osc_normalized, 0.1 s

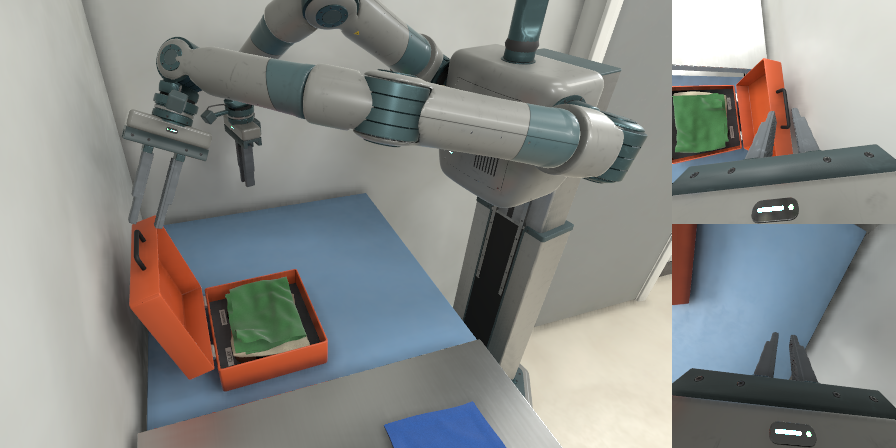R 539 -385 167, 0 0 -100, 4 -100 0, 21. L 826 -55 329, 47 27 -84, 88 -15 44, 29. Base. Camera 868 632 749, -42 -71 -57, -86 50 2

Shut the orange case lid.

[0.000, 0.000, 0.000, 0.000, 0.000, 0.000, 0.68, 0.000, 0.000, 0.000, 0.000, 0.000, 0.000, 0.54, 0.000, 0.000, 0.000]
